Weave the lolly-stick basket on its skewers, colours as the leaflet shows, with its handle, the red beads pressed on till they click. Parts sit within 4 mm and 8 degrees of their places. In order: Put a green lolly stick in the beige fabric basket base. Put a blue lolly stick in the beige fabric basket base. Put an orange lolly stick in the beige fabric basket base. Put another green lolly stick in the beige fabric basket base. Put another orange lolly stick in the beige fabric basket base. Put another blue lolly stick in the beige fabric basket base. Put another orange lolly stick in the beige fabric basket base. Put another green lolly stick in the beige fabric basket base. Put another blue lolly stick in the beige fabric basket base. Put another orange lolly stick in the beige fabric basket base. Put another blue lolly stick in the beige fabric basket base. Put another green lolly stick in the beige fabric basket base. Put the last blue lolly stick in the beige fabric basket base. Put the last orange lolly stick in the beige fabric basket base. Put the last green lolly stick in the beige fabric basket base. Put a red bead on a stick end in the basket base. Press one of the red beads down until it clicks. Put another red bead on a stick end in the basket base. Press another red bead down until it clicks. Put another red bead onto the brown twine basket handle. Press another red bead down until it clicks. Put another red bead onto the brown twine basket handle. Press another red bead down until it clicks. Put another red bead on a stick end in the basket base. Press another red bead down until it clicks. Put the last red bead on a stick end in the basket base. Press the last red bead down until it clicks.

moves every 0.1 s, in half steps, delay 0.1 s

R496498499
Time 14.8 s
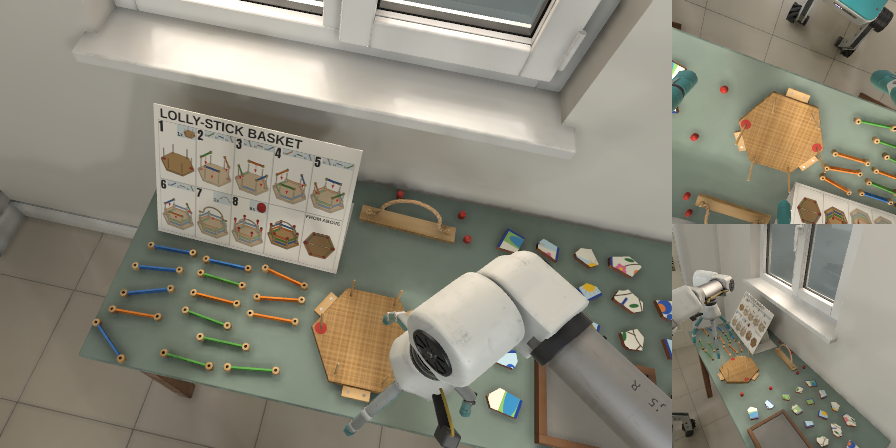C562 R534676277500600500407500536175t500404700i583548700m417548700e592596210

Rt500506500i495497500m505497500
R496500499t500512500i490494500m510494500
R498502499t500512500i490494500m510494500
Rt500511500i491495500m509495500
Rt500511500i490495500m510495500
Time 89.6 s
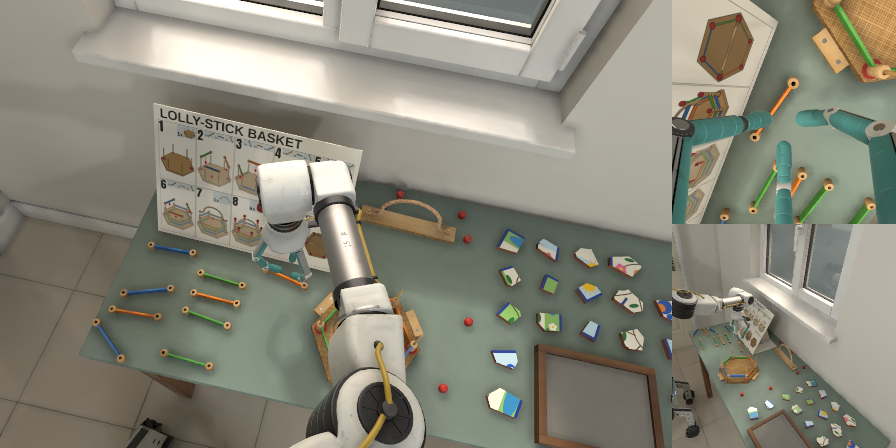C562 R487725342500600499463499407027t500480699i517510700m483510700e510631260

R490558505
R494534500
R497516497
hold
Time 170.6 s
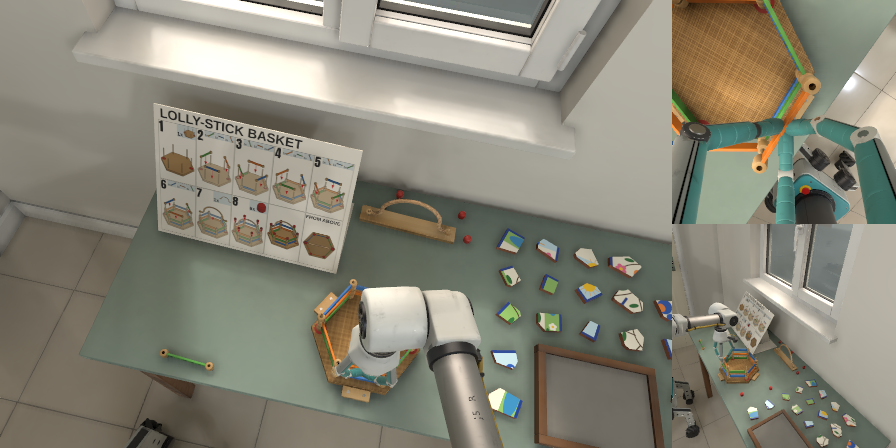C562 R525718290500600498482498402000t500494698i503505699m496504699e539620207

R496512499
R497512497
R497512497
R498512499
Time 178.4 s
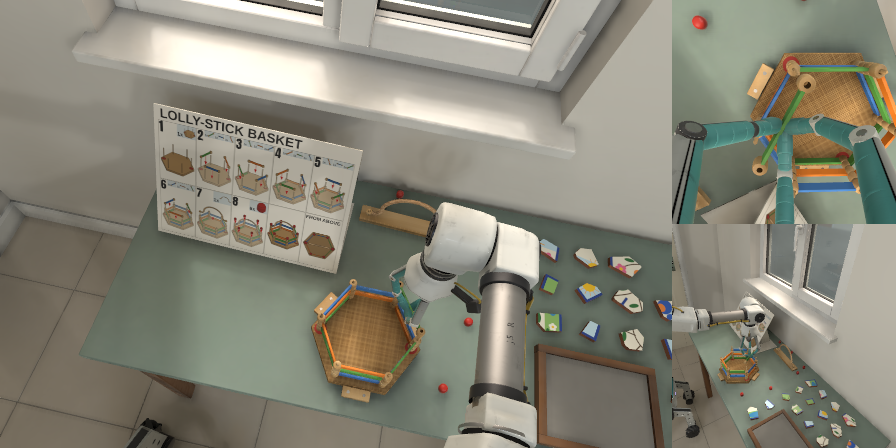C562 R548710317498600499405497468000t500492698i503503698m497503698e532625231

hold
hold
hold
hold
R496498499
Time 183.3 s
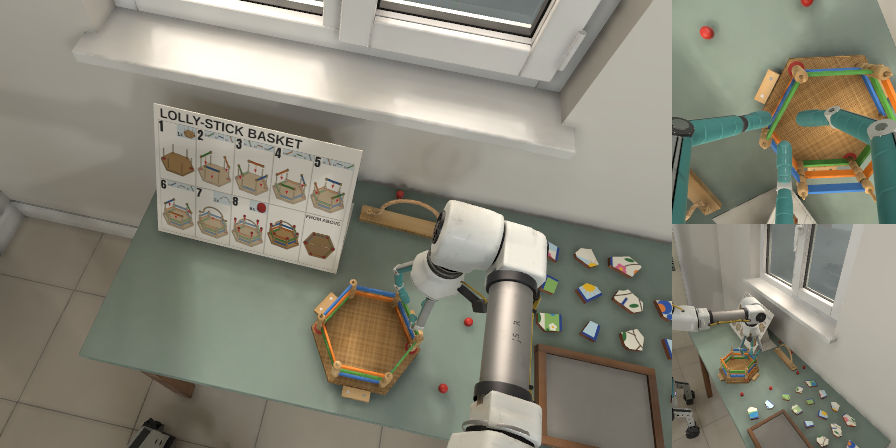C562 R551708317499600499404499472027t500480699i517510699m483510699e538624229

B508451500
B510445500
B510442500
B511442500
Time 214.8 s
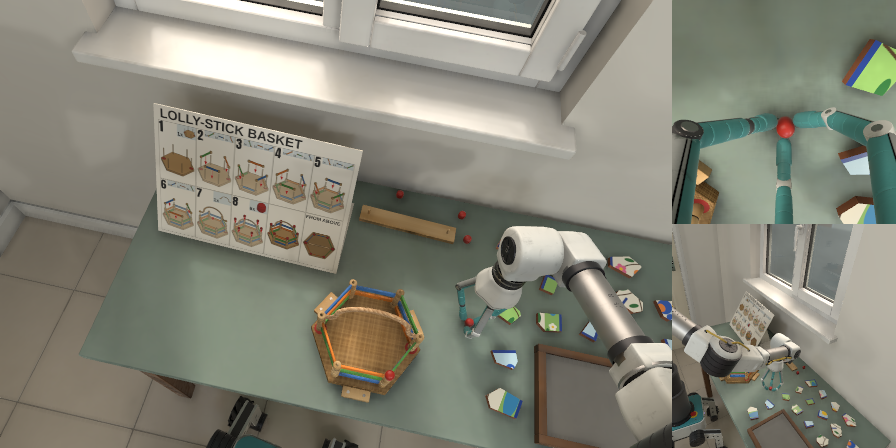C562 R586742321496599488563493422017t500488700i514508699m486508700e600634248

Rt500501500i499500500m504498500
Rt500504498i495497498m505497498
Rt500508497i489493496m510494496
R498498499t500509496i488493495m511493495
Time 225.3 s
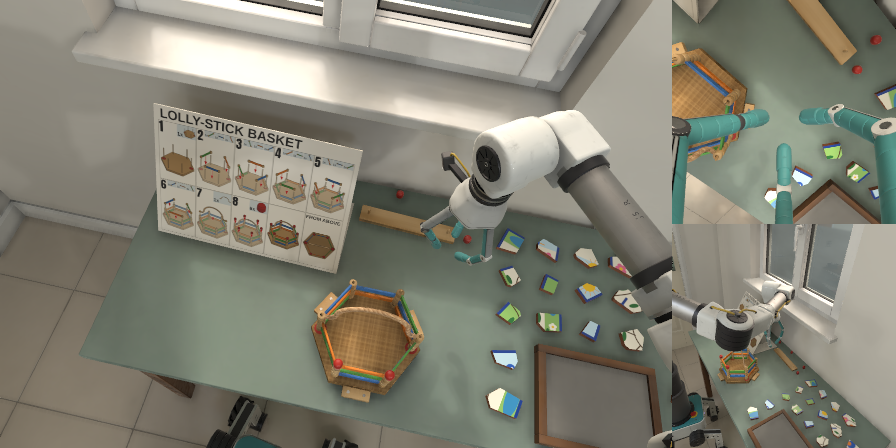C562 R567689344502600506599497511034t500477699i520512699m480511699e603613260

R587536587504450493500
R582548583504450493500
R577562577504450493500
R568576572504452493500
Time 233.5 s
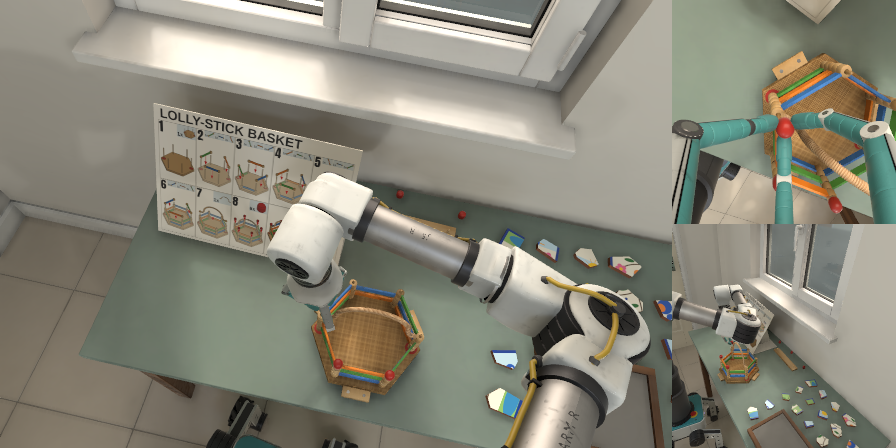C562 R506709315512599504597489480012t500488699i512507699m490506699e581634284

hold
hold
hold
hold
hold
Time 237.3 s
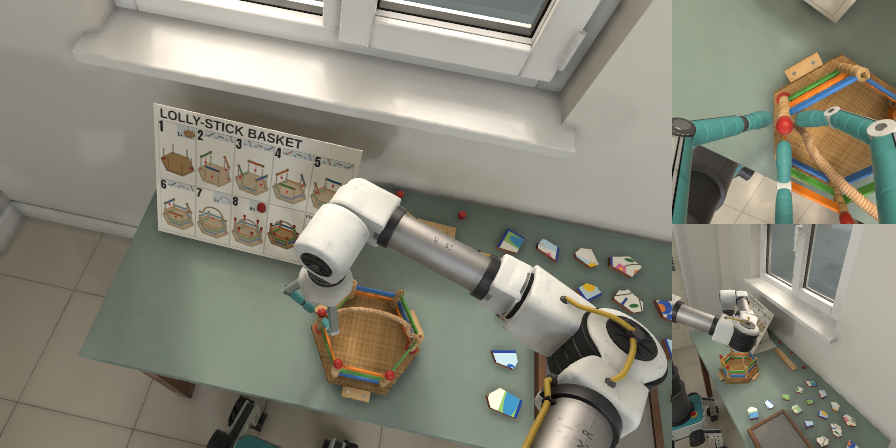C562 R506712316500600501598500480024t500482700i516510699m484509699e586636278

R499488497t500505500
R499486497t500505500i497498500m504498500
R498488499t500505500
R496490499t500505500i497498500m504498500
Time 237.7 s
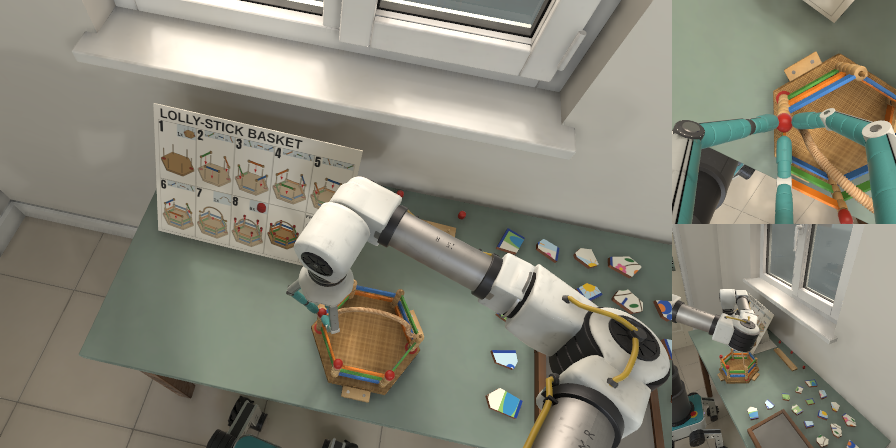C562 R506710315500600501598500480012t500489700i512507699m489506699e586636278

Rt500505500i497498500m504498500
R496494499t500505500m504498500
R498498499t500505500i497498500m504498500
R498504499i497498501m504497500
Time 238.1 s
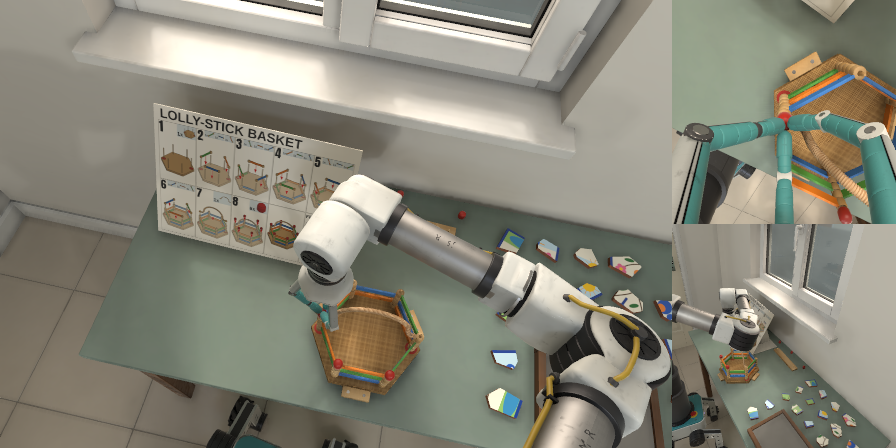C562 R506710315500600501598500480002t500495700i509505699m494505699e586635278

R498510499i497498501m504497500
R498512499i496498500
R498514499i498499499m501498499
R498518499t500508497i490494496m510493496
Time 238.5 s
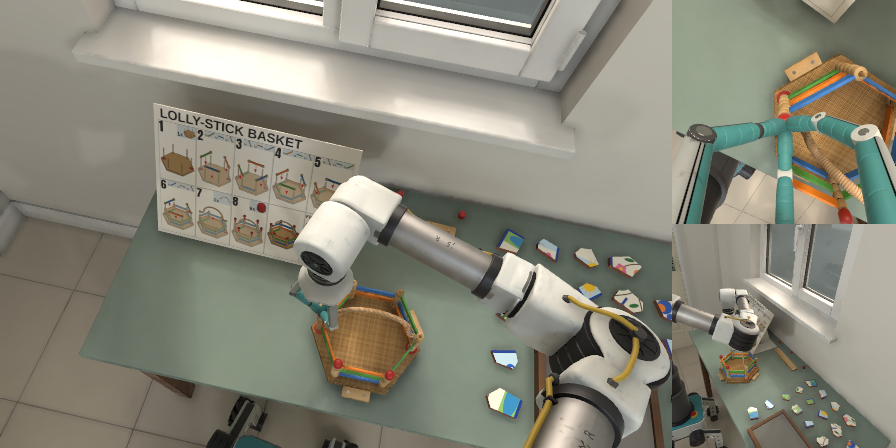C562 R506710315500600501598501480000t500496700i507504700m494504700e586636278

R498522499m510493496
hold
Ri491494496
hold
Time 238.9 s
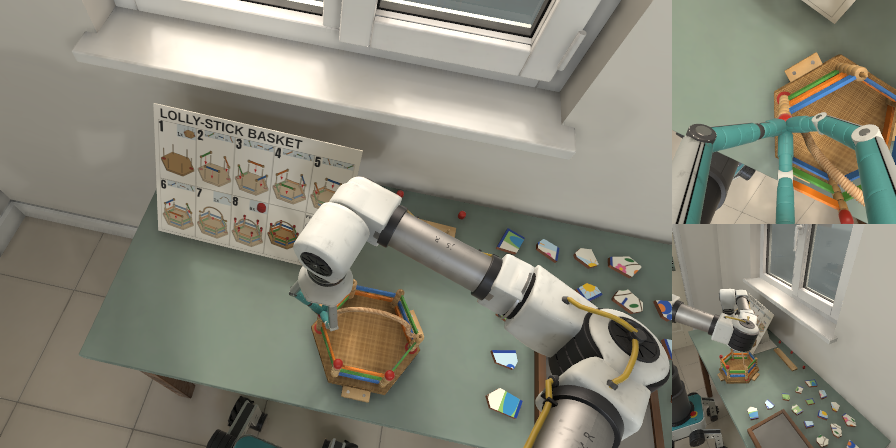C562 R506711316500600501598501480000t500497699i506505700m494505699e586636278

R501518498498500499500
hold
hold
R499506497
R498494499t500503498i495496497m506495497
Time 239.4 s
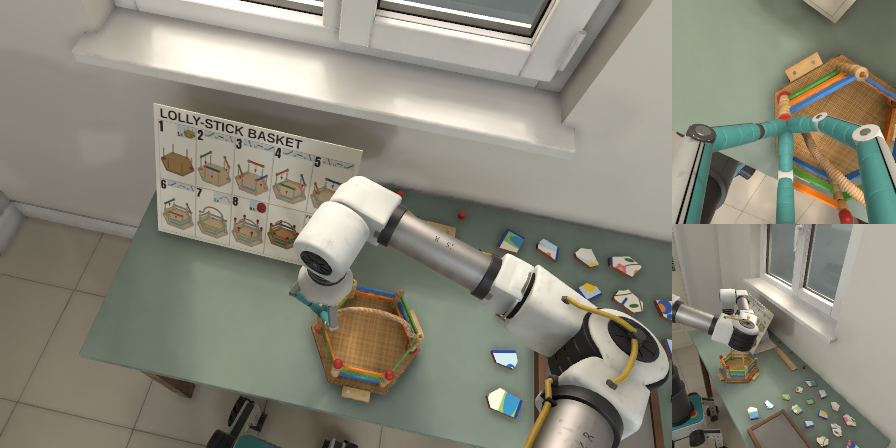C562 R506711316500600500598500480000t500497699i506505699m494505699e586636278

R498474499t500491500i504502499m495501499
R500452500t500482500i513507500m487506500
R510424508t500482501i514508501m485508501
R528410516
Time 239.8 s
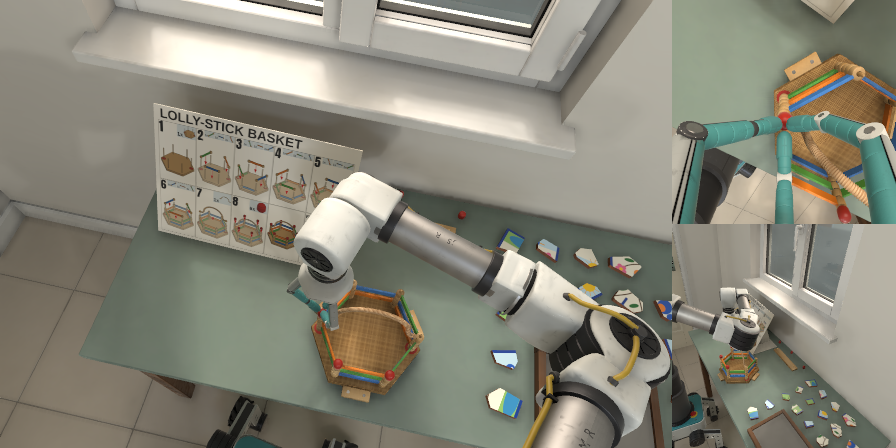C562 R506707316500600500598500480021t500482699i514509699m486508699e587633279

R557410536502498501500t500497500
R583422549502496501500
R605444563504490499500
R616466569509482499500
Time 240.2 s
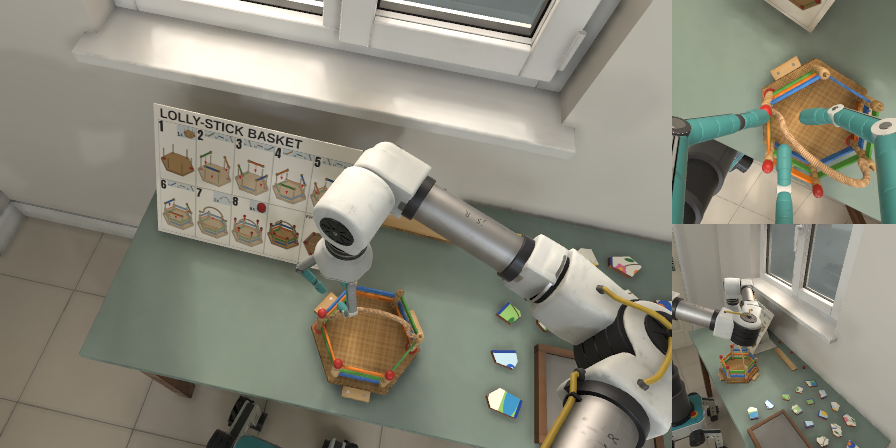C562 R515693322499600501598501482035t500477699i520512699m479512700e593625275

R621482573511476498500
R623492574514472496500
R625496574516470497500
R625500574516470495500
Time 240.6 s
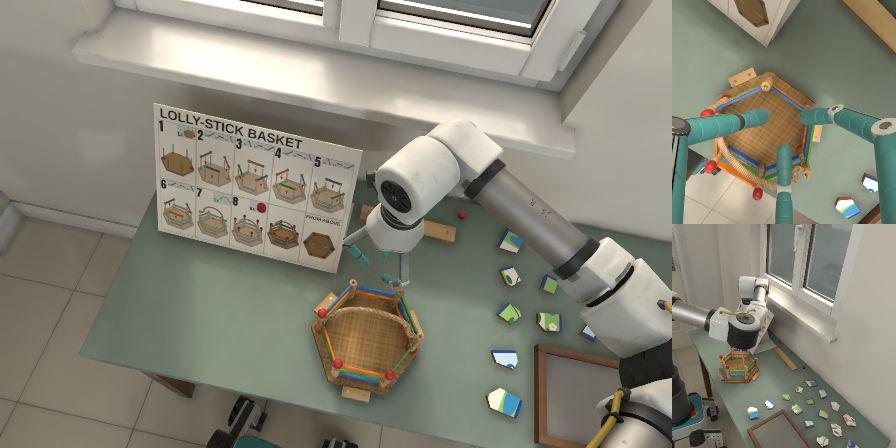C562 R535690334500600507600501495035t500477699i520512699m479512700e600621267

R623502574516470495500
R622506575516472495500
R620514577516472495500
R617524578515472493500
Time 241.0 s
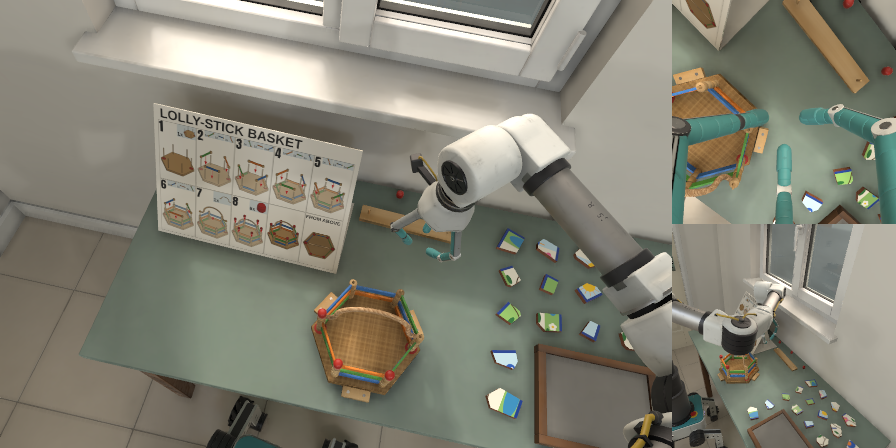C562 R555691347500599515599499511035t500477699i520512699m479512700e604620261

R613536579515470493500
R606548580516470491500
R598564580516470491500
R589576581518472491500
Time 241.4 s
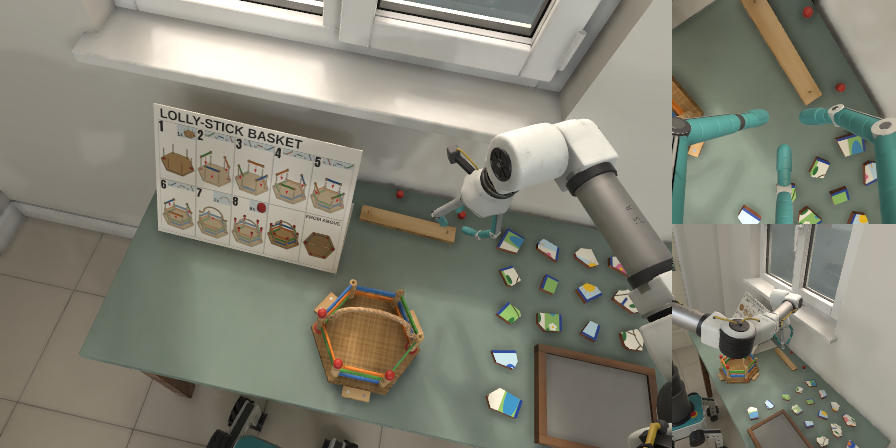C562 R574697360500597523596494527035t500477699i520512699m479512700e604622260

R575592576517472489500
R563602574517474489500
R546614569514478490500
R535620565511484493500
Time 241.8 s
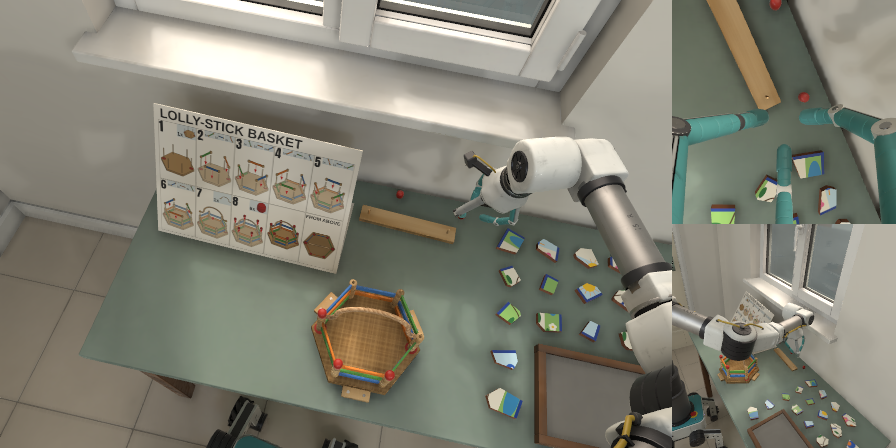C562 R587712374500595530590487541035t500477699i520512699m479512700e599630265

R520614553
R511602542
R502578530
R497556520
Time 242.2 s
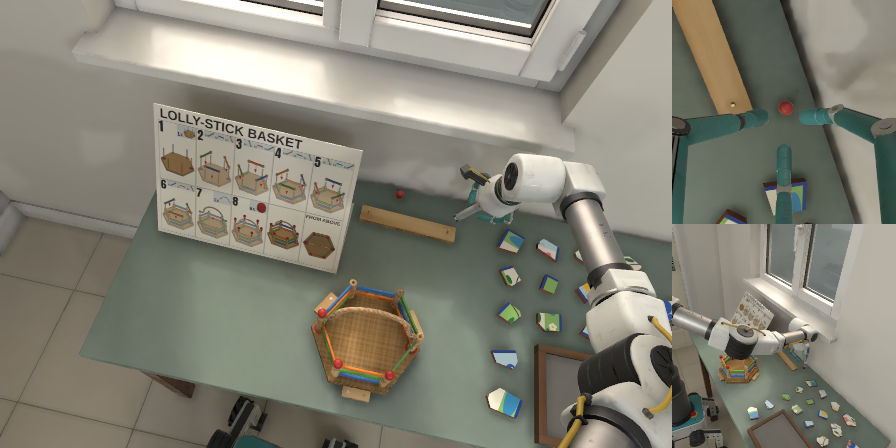C562 R591730383500594533588484545035t500477699i520512699m479512700e590638273

R496532511
hold
hold
hold
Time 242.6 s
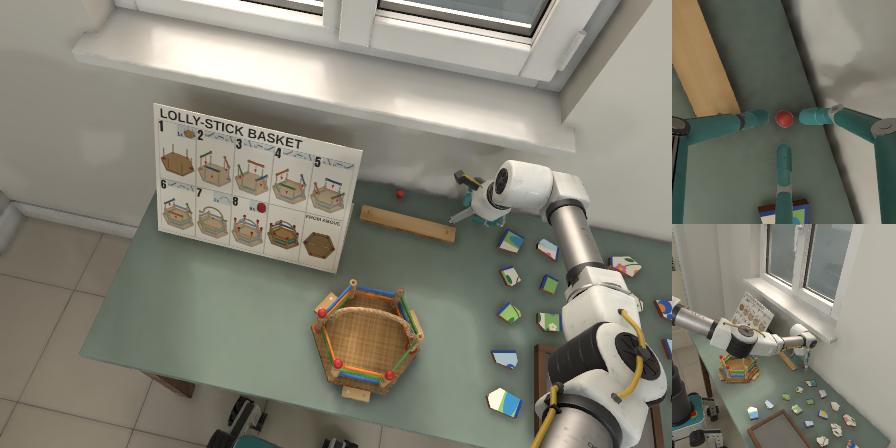C562 R591736385501594534588483545035t500477699i520512699m479512700e587640275

hold
R497512503501500498500t500505500i496498500m505497500
R497526509
R496532511t500505500i496498500m505497500
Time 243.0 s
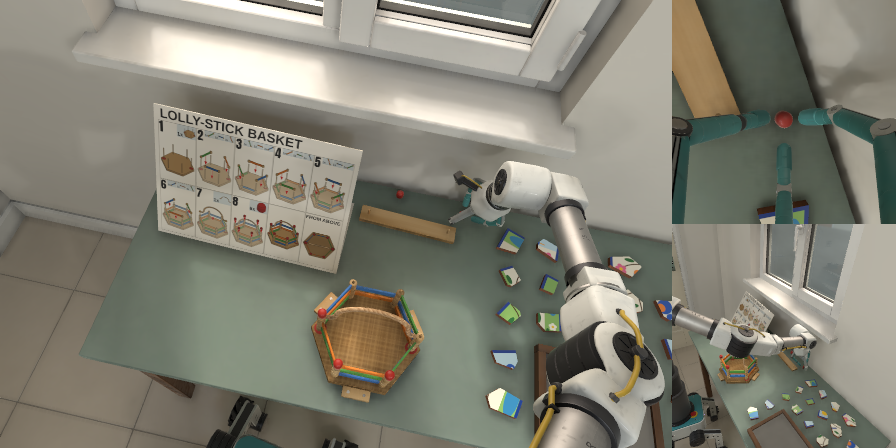C562 R591738386501594534588483545027t500481699i517510699m483510700e586641276

R497526509t500505500i496498500m505497500
R497514503t500505500i496498500m505497500
Rt500505500i496497500m505497500
R498500499t500505500i496497500m505497500
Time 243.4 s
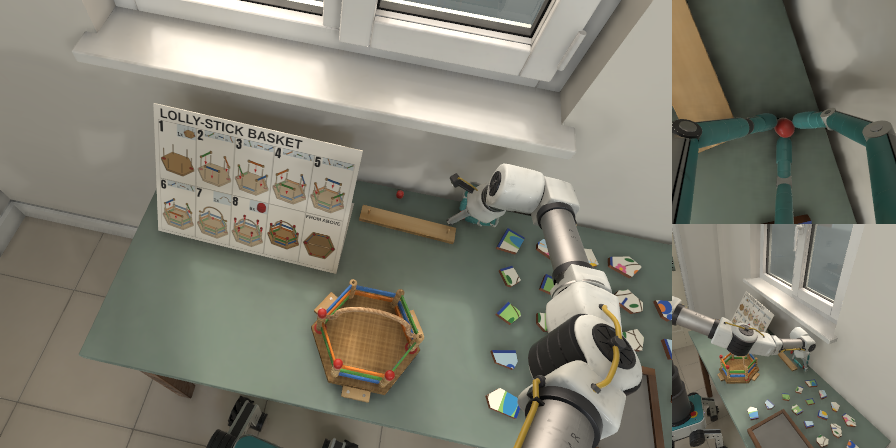C562 R591742387501594534588483545016t500486700i514508700m488507700e582643278

Rt500502499i497498499m504498498
Rt500506497i491495496m509494496
Rt500511495i485491493m514491493
Rt500512496i484491494m515491494
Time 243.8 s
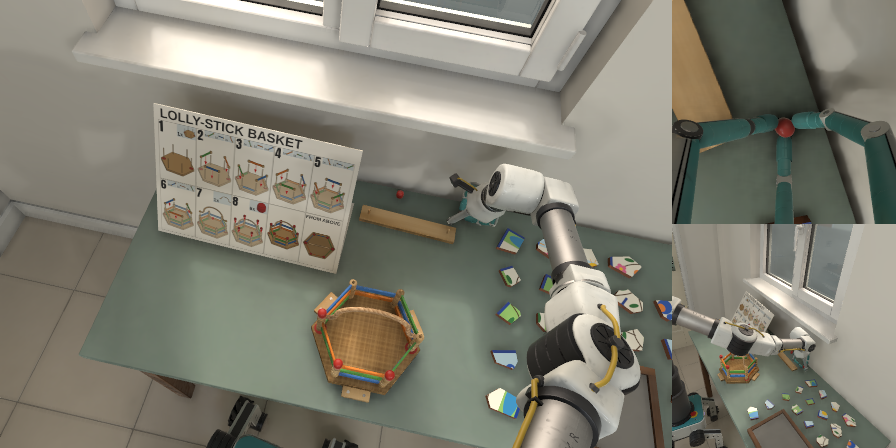C562 R591742387501594534588483545013t500488698i513507699m490506699e582643278

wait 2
R498482489502498501500t500510497
R497466478
R498442461502496501500
R495424447500494500500
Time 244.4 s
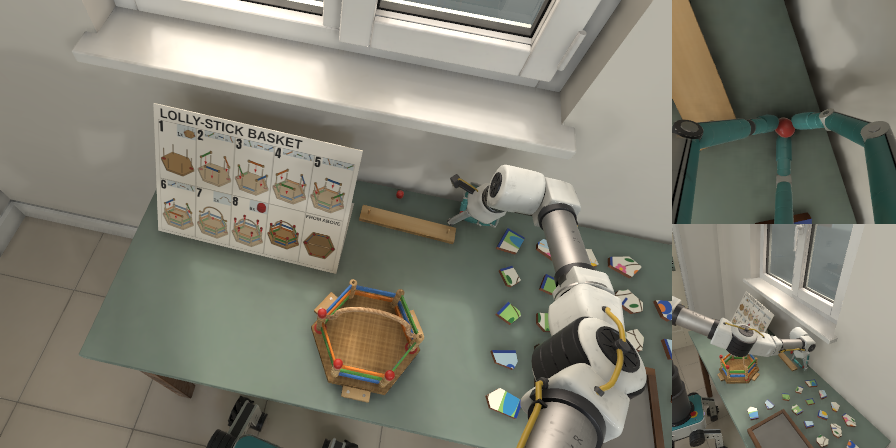C562 R591739385501594535587482545013t500488699i512507699m490506699e587641274

R489410427500488500500
R480404411499482502500
R470408395499478502500
R461416385497474501500
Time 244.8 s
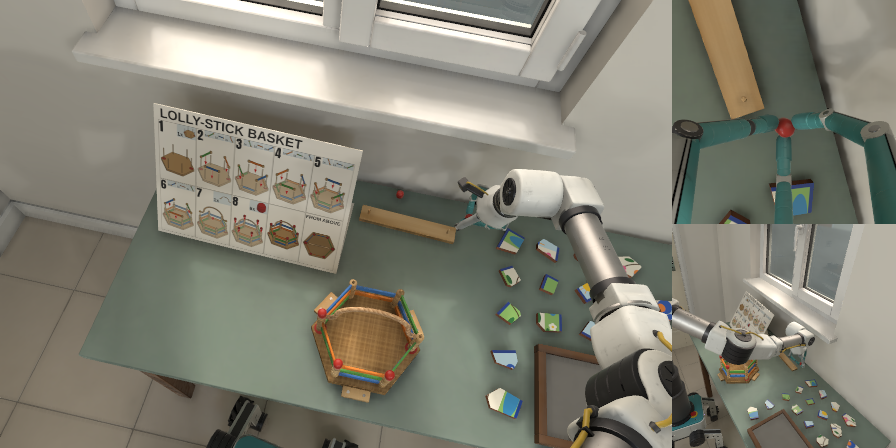C562 R589726374499593536584482551013t500488699i512507699m490505699e600634260

R452430380497474501500
R445440376497474501500
R439450374497474501500m515493494
R434458372497474501500
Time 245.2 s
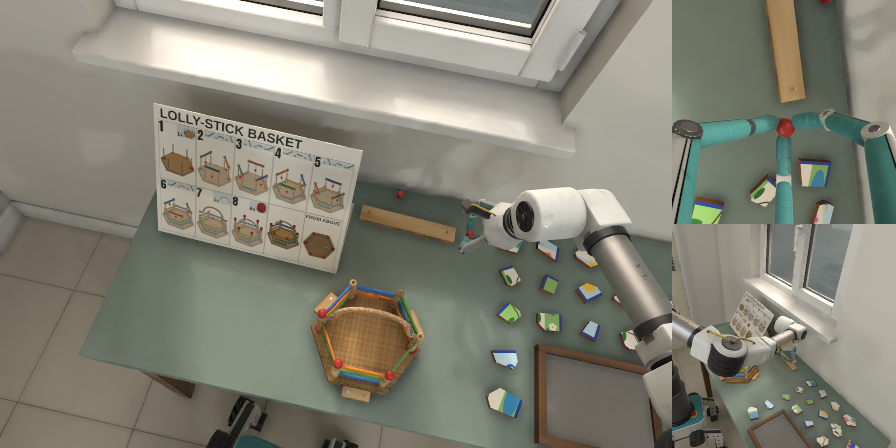C562 R582715355494594535576482562013t500488699i512507699m490506699e609628243

R432466371497474501500
R429474372497474501500
R427478372499474502500
R425482373499474502500
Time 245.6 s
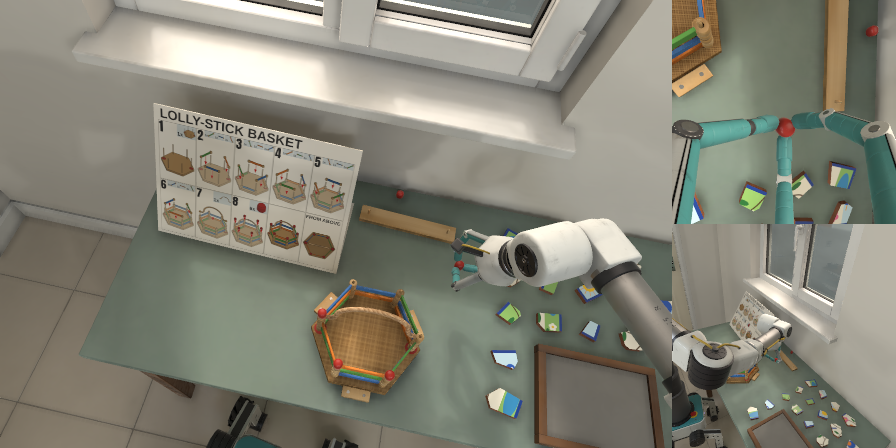C562 R571710335489594533567482572013t500488699i513507699m490506699e614624228

R424486375499474502500
R425490379497476501500
R431494392497482501500e506474439
R442498410498488499500
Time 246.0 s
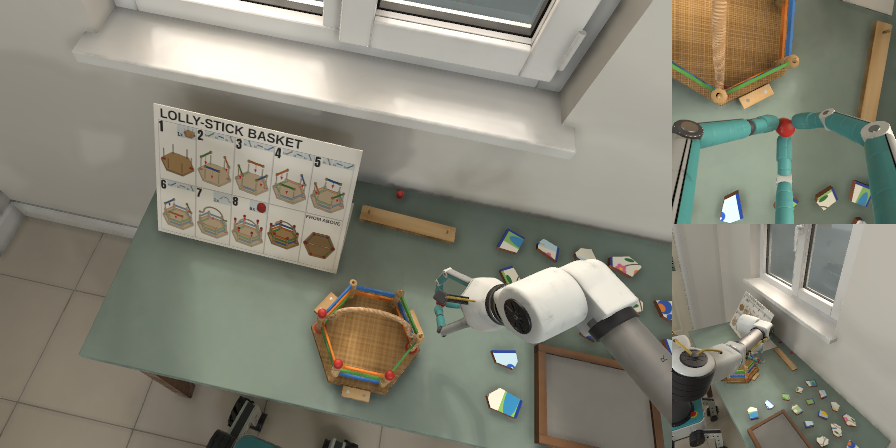C562 R559708315485594532556482581013t500488699i513507699m490506699e615621216

R460508444
R476518473
R487518494
R494510500
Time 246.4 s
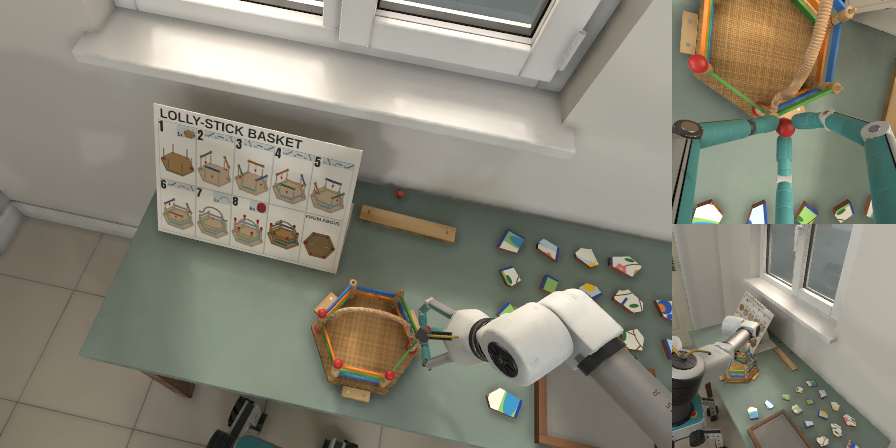C562 R553709306484594531553482583013t500488699i513507699m490506699e615620214

hold
Ri484490493
hold
hold
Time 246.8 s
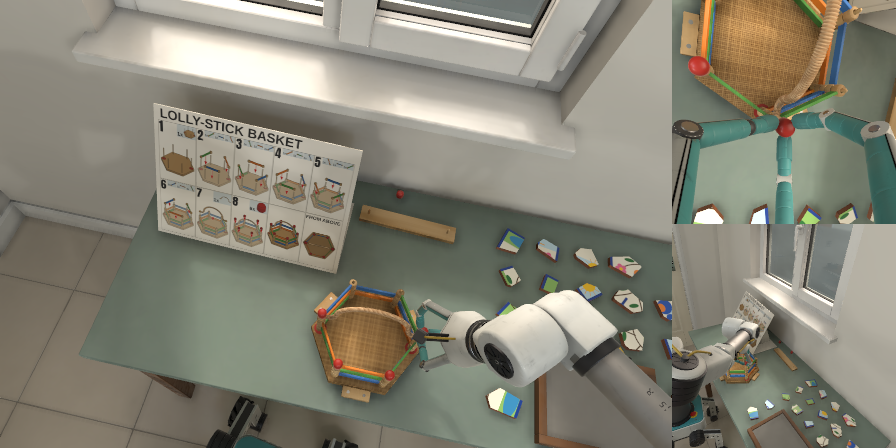C562 R553710306484594531553482583013t500488699i513507699m490506699e615620214

R498500499
R501502498
R501506498
R499508497
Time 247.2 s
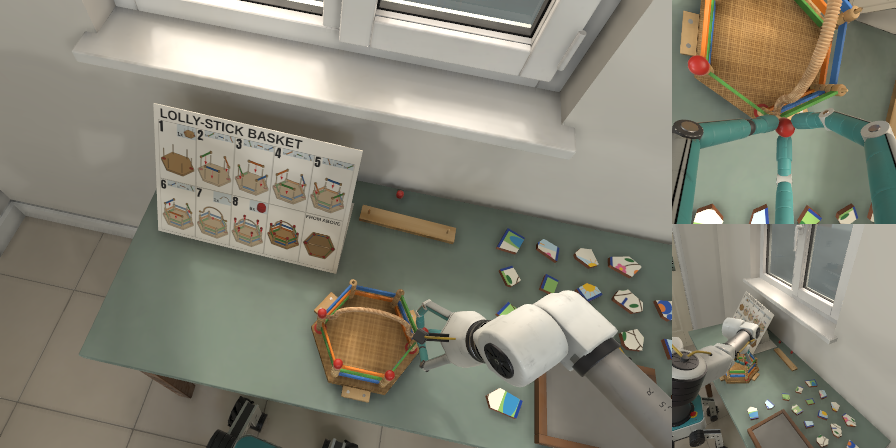C562 R553711306484594531553482583013t500488699i513507699m490506699e615620214

R499510497
R499510497
R498510499
R496510499
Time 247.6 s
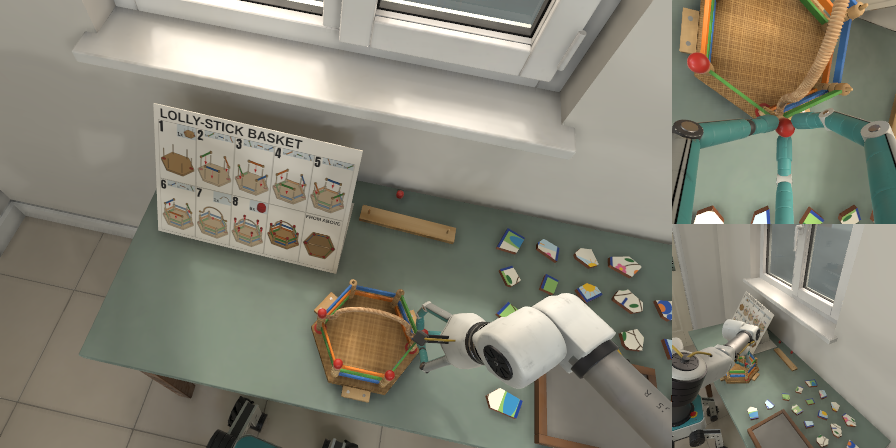C562 R554713305484594530553482583013t500488699i513507699m490506699e615621214

R496508499
hold
hold
hold
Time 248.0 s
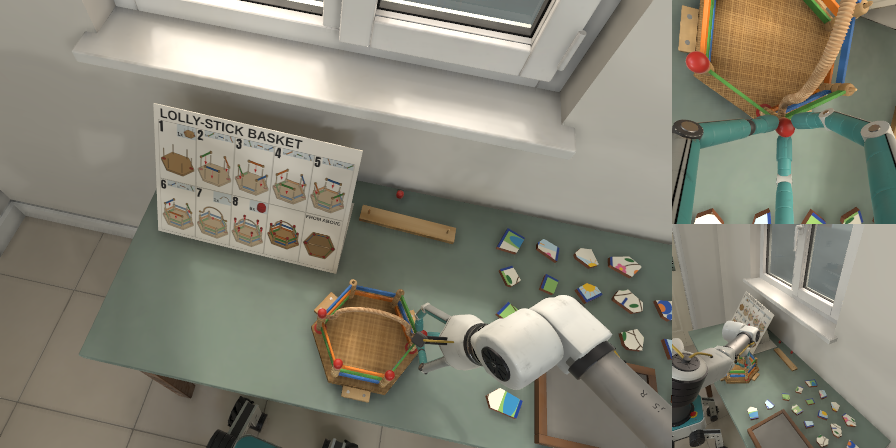C562 R554714305484594531553482583013t500488699i513507699m490506699e615621214

Rt500508498i488493495m511495496
R498500499t500503499i496498499m504498499
Rt500499500i501500500m499500500
R498498499t500499500i501500500m499501500
R498496499t500498500i501501500m498501500
R496494501498500499500t500498500i501501500m498501500
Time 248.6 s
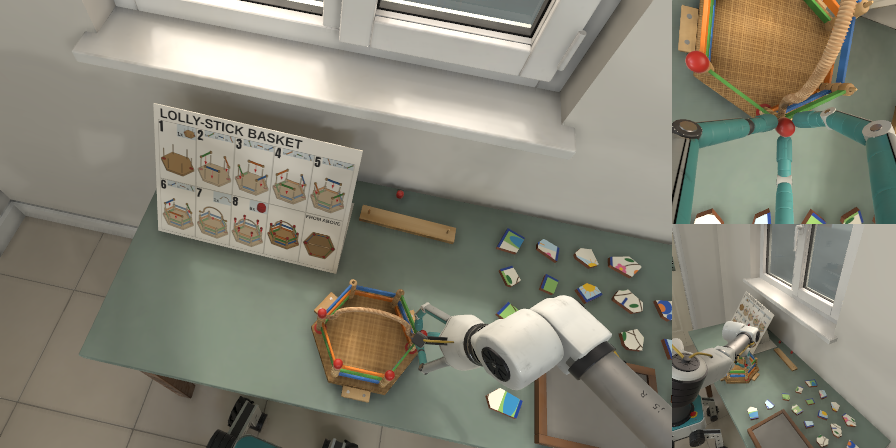C562 R554714305484594531553482583017t500486699i515508699m489507699e615621214

R495488502489500494500t500496500i503502500m497502500
R492484504477500488500t500497500i502501500m496502500
R493484508468500483500t500497500m496502500
R490488511464500481500
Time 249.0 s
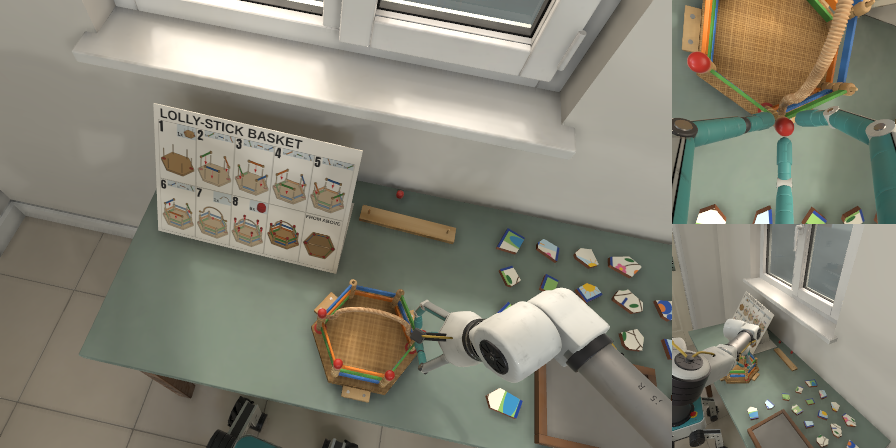C562 R553713305487596524553487584024t500482699i517510699m485509699e615623221

R489490513463500479500
R490492511465500480500
R491494508474500485500
hold
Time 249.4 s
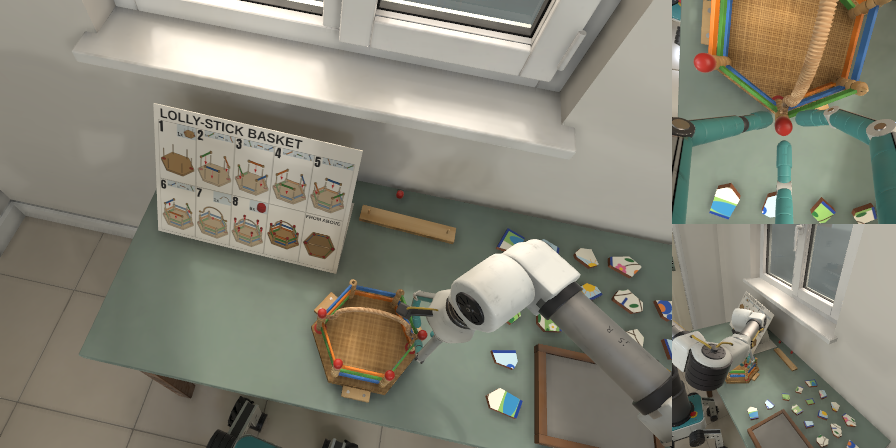C562 R553712306497600504552498585026t500481699i517510699m483510699e611626238

hold
hold
hold
hold
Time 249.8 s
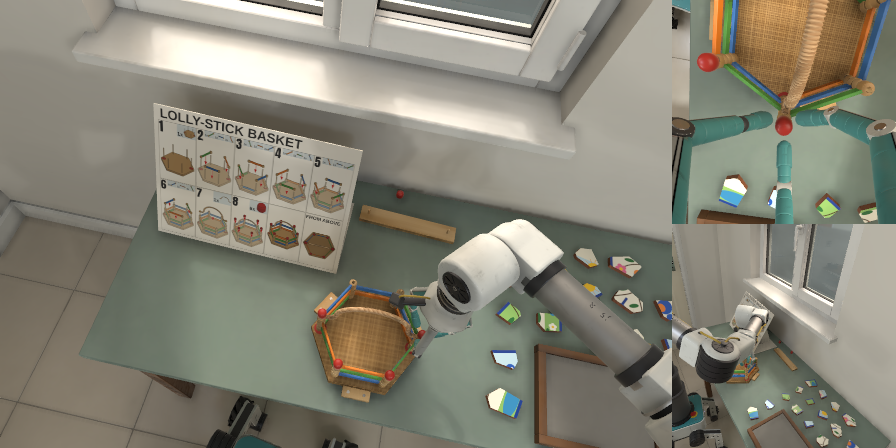C562 R553712306499600500552500585026t500481699i517510699m483510699e611626240

R498496499t500504500i496498500m504497500
R498490499
R498488499i496498500m504498500
R498486499t500504501i496498500m504498500
R498488499i496498500m504498500
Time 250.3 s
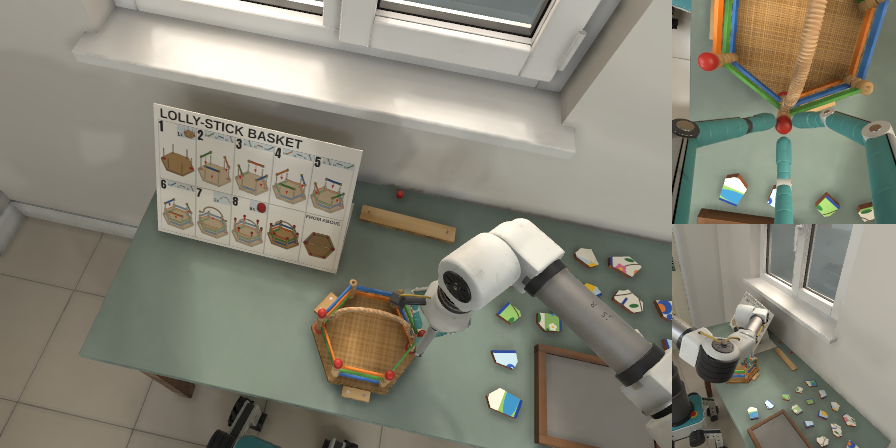C562 R553711306499600500552500585017t500485699i513507699m488507699e611626240

R498490499t500504500i496497500m504498500
R496492499t500506500i496497500m504498500
R496494499i496497500m504498500
Rt500505500i496498500m504497500
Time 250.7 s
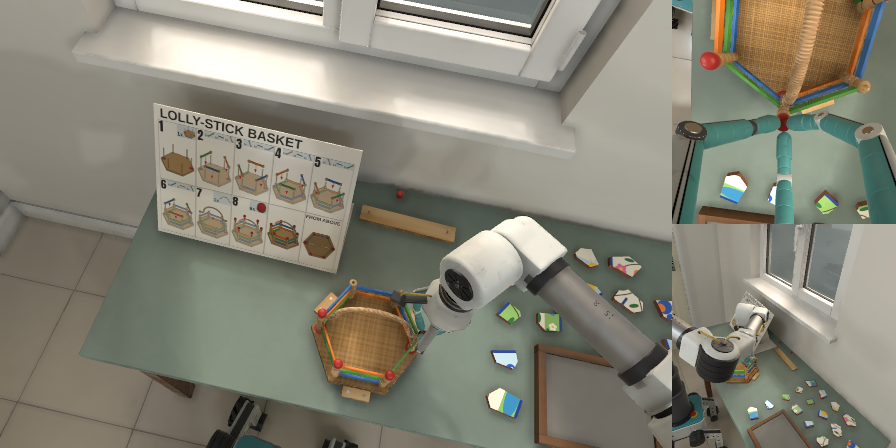C562 R553710306499600500552500585004t500492700i508504700m493504699e611625240

R498502499t500505500i495498500m504497500
R498508499t500504498i495498498m504498498
R498512499t500507498i492495497m508495497
R496514499i493496497m507496497
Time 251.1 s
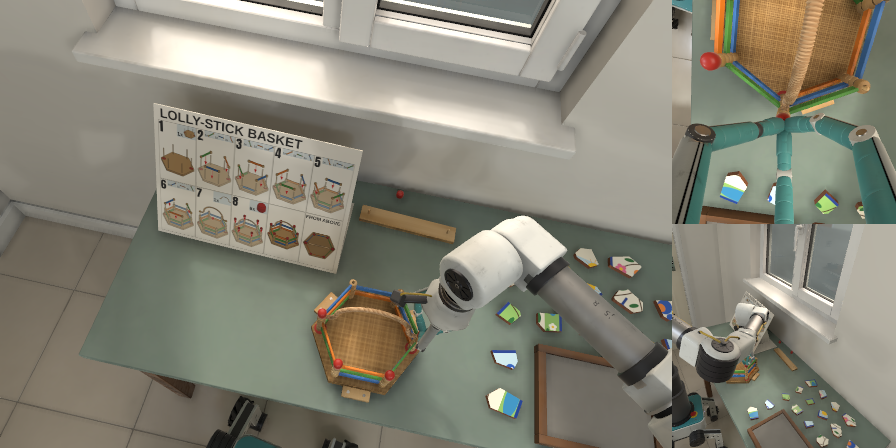C562 R553710306499600500552500585000t500495700i505503700m495503699e611626240

R496518499t500509497i490494496m510494496
R498520499
hold
hold
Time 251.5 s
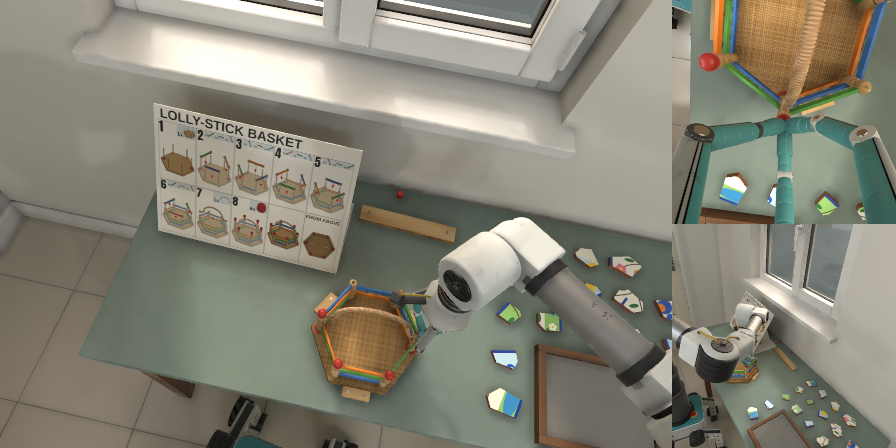C562 R553711306499600500552500585000t500495699i505503699m495504699e611626240

R498506499
R497494501t500504498i494496497m506496497
R504478508t500493499i505502499m496502499
R511462517t500484500i514507500m487507500
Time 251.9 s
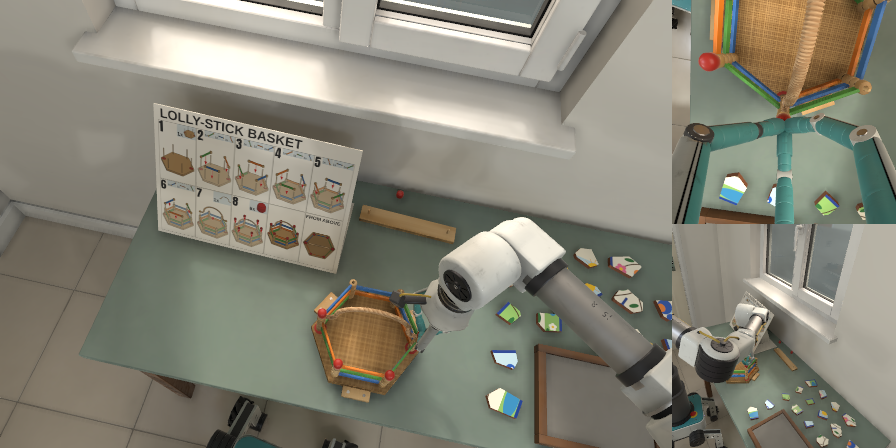C562 R553711306499600500552500585000t500495699i505503699m495503699e611626240

R533460539503504499500t500483501i515509501m485508501
R555472561505508498500i510506501
R577486583510516497500
R588492595512524496500
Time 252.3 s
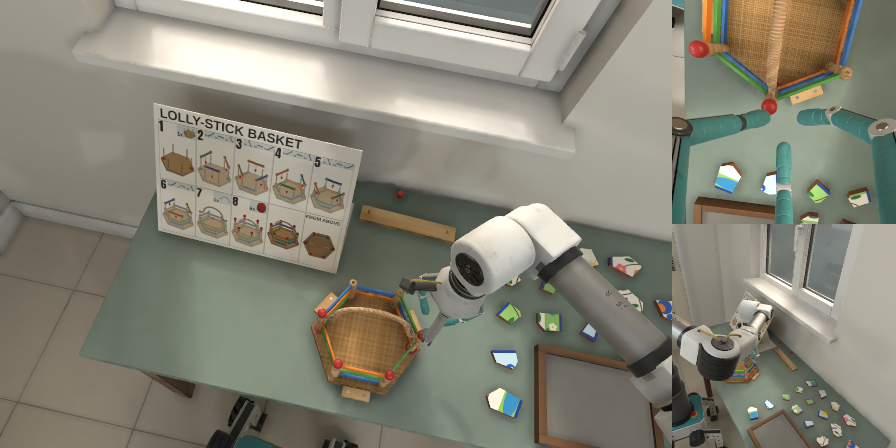C562 R559706313500600501554499584034t500477700i520511700m480511699e611624242

R594496602516530495500
R597496605518532496500e496492518
R596498609518532496500
R588496613518532496500
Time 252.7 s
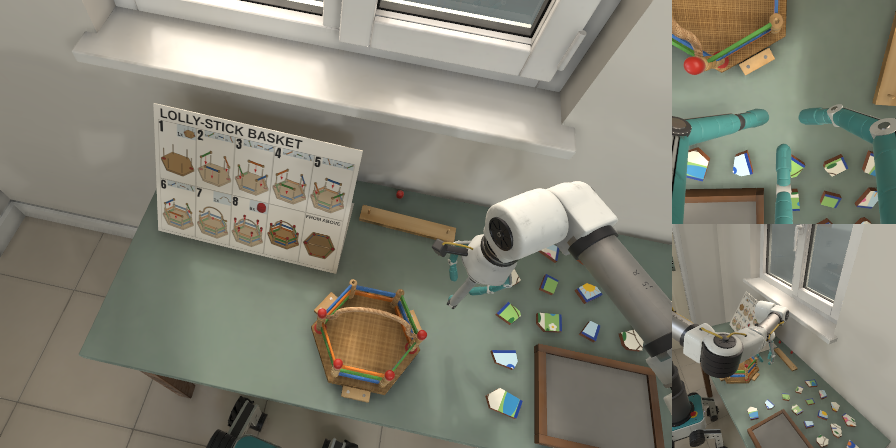C562 R575705330503600509567492574034t500477700i520512700m480511699e610623245

R561498620520532496500
R528498628520532496500
R479498624522532499500
R435498615522532499500
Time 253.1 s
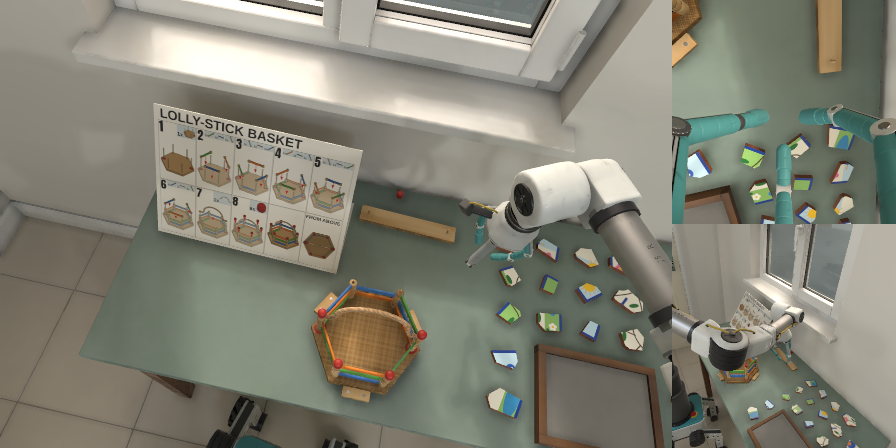C562 R585705351506598518579484560034t500477700i520512700m480511699e606624255

R400500601522532499500
R382504591522532499500
R380516586521532501500
R384530585522532503500
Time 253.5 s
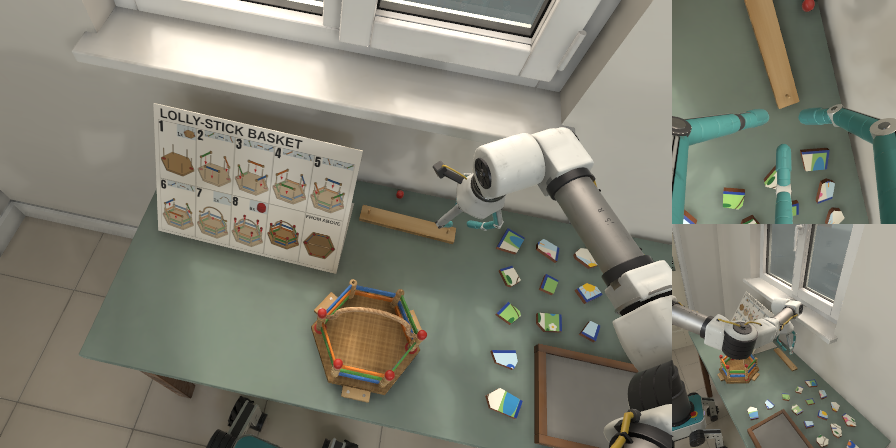C562 R571706368510596527588479542034t500477700i520512700m480511699e597627269

R396550587522532503500
R410570590522530503500
R434592587522528503500
R456606580520526505500
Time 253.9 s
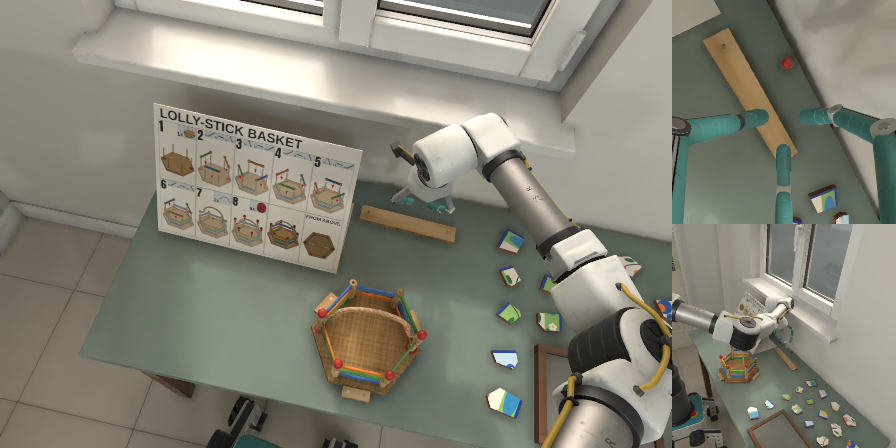C562 R555714383514592535594477524034t500476700i520512700m480511699e584634281

R479604567516520503500
R496594554512514502500
R506574538
R508554526
